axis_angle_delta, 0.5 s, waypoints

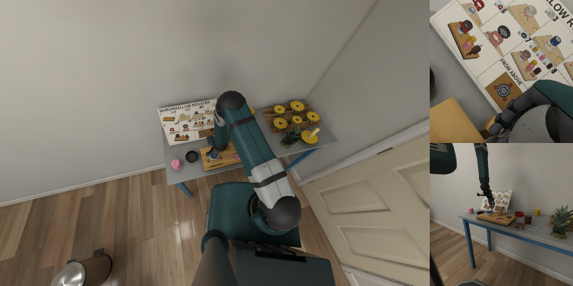R 485 252 958, 4 -2 -100, 85 53 3, 3, tips 16 38 124, 21 56 124, 4 57 125. Base. Camera 5 180 1871, 48 5 -87, 10 -100 0

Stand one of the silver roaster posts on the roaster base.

position: 0.0 -0.1 -1.3; rotation: -0.61 -0.57 -0.55 0.1; gripper: 0.0; thumb: 0.0 0.7 -0.2; index: -0.1 -0.3 -0.1; middle: 0.0 -0.4 -0.2
